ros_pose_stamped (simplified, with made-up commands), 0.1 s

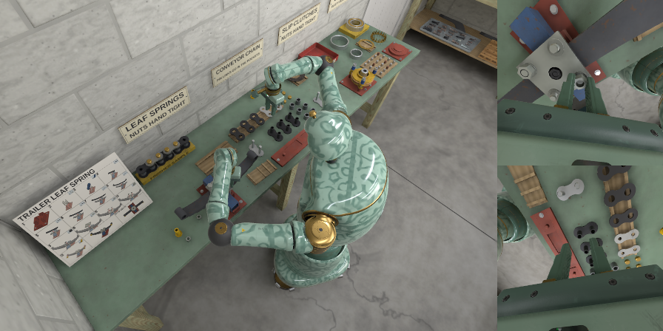R 382 -326 245, 0 0 -100, 79 -62 0, 31. L 475 42 127, 0 0 -100, -98 -20 0, 18. Base. Camera 225 606 1268, 14 -51 -85, -96 -27 0
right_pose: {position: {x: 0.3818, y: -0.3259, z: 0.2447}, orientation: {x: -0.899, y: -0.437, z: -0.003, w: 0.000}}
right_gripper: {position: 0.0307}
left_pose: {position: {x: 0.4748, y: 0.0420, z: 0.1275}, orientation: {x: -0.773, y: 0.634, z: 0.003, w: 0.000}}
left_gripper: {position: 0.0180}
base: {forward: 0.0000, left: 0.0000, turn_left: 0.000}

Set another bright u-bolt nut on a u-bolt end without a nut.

right_pose: {position: {x: 0.3820, y: -0.3260, z: 0.2445}, orientation: {x: -0.899, y: -0.437, z: -0.003, w: 0.001}}
left_pose: {position: {x: 0.4751, y: 0.0430, z: 0.1260}, orientation: {x: -0.773, y: 0.635, z: -0.001, w: 0.001}}
left_gripper: {position: 0.0001}
base: {forward: 0.0000, left: -0.0001, turn_left: 0.000}
